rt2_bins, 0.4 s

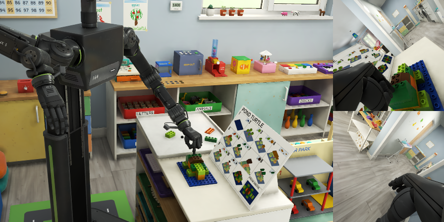R 274 -442 421, 0 0 -100, 92 -39 0, 81, tips 13 -10 103, 18 89 104, 3 90 105, -11 90 102, -24 88 86. L 475 184 80, 30 -12 -95, -88 36 -32, 0, tips 17 -37 68, 14 -41 105, 5 -36 62, -8 -33 56, -19 -32 50. Base. Camera 1008 -1177 910, -41 82 -40, 88 47 5

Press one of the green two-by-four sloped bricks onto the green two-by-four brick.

0 127 128 128 128 128 128 0 128 128 128 128 128 128 128 128 128 128 128 128 128 128 128 129 128 131 127 126 128 255 128 128 128 128 128 128 128 128 128 128 128 128 128 128 128 128 128 128
